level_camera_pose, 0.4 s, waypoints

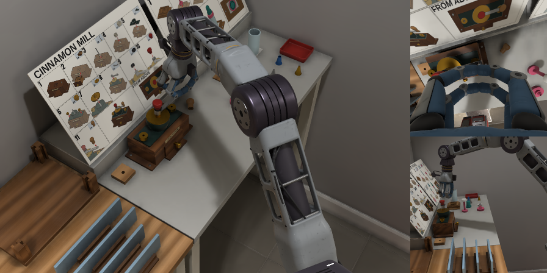R -75 1036 1082, -12 99 6, 73 5 68, 0, tips 18 -7 130, 18 4 130, -18 5 131, -18 -5 130. Camera 1194, 0 75 66, 100 -1 0
R481759520488599506573505568000t500500500i500500500m500500500r500500500

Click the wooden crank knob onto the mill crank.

R481758520487599506573505568000t500497499i500503499m500501499r500499499
